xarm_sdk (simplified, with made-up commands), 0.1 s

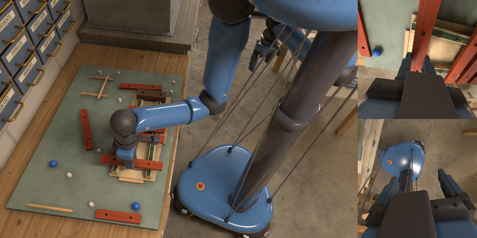R 195 -223 127, 0 0 -100, -7 -100 0, 94. L 129 519 102, -1 0 -100, 70 -71 -1, 29. Base. Camera -307 695 930, 46 -41 -79, -62 -79 4
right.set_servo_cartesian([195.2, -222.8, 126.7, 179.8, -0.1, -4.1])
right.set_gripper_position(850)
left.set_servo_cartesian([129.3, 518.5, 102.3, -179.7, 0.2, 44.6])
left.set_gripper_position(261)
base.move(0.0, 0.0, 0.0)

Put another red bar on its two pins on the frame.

right.set_servo_cartesian([195.1, -223.2, 126.6, 179.8, -0.1, -4.1])
left.set_servo_cartesian([129.3, 518.3, 101.9, -179.7, 0.1, 44.6])
left.set_gripper_position(0)
base.move(-0.1, 0.0, 0.0)
